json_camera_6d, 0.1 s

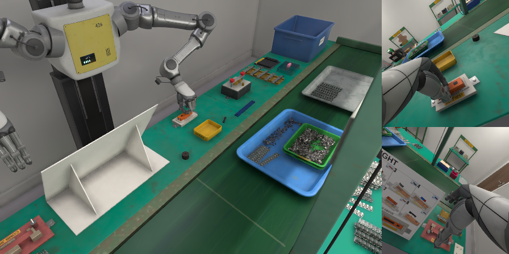R -475 65 722, 0 78 63, 76 41 -51, 104, tips 9 -10 133, 25 112 135, 7 113 135, -11 113 131. L -24 -68 1296, 1 84 55, -78 -34 53, 0, tips 18 -43 122, 20 -55 123, 7 -47 76, -11 -44 68. Base. Camera 1552, 0 -78 -62
{"right": {"position": [-0.475, 0.065, 0.722], "rotation": [0.654, -0.472, 0.591, 0.756, 0.411, -0.509], "gripper": 0.104, "thumb": [0.009, -0.010, 0.133], "index": [0.025, 0.112, 0.135], "middle": [0.007, 0.113, 0.135], "ring": [-0.011, 0.113, 0.131]}, "left": {"position": [-0.024, -0.068, 1.296], "rotation": [-0.629, 0.433, -0.646, -0.778, -0.338, 0.530], "gripper": 0.000, "thumb": [0.018, -0.043, 0.122], "index": [0.020, -0.055, 0.123], "middle": [0.007, -0.047, 0.076], "ring": [-0.011, -0.044, 0.068]}, "base": [0.000, 0.000, 0.000]}

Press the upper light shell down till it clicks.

{"right": {"position": [-0.475, 0.065, 0.722], "rotation": [0.654, -0.471, 0.592, 0.756, 0.411, -0.509], "gripper": 0.104, "thumb": [0.009, -0.010, 0.133], "index": [0.025, 0.112, 0.135], "middle": [0.007, 0.113, 0.135], "ring": [-0.011, 0.113, 0.131]}, "left": {"position": [-0.024, -0.062, 1.300], "rotation": [-0.629, 0.433, -0.646, -0.778, -0.339, 0.530], "gripper": 0.000, "thumb": [0.019, -0.050, 0.120], "index": [0.021, -0.049, 0.120], "middle": [0.007, -0.047, 0.074], "ring": [-0.011, -0.044, 0.066]}, "base": [0.000, 0.000, 0.000]}
